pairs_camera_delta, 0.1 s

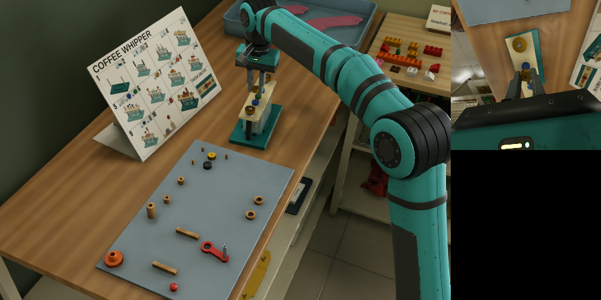R 86 -176 1425, 0 75 66, -95 -22 24, 20. Camera 980, 1 -75 -67

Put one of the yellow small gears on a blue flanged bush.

position x=+1 y=+7 z=+7 rotation rx=+0.2 ry=+0.0 rz=+0.0 grip=-20
